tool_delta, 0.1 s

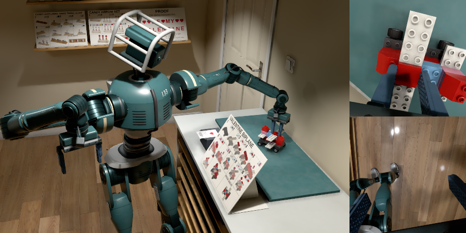R -295 719 1039, 0 100 0, -85 0 -52, 110. L 565 1024 1802, -1 100 -2, -76 0 65, 31. Base. Camera 1136, 1 46 89, 100 -1 0

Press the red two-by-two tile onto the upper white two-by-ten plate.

R500500500 L500500499500500500515
